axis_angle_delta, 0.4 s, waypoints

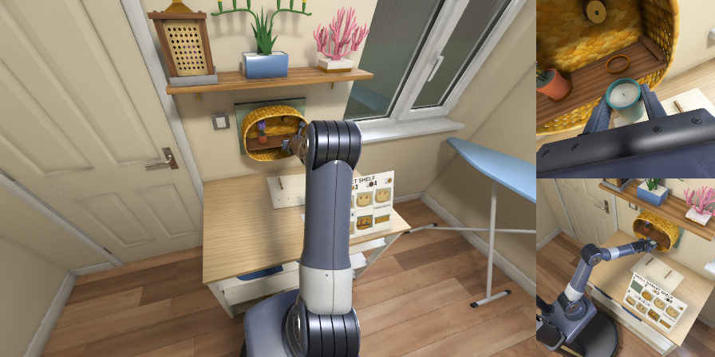R 746 -172 329, 85 -20 -50, -22 -98 1, 45. Base. Head -14 43. Camera 22 132 810, 71 -18 -68, -25 -97 0

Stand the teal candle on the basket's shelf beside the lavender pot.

position: 2.2 -1.5 5.1; rotation: 0.12 -0.14 0.98 2.7; gripper: 4.0
head: -0.1 0.0
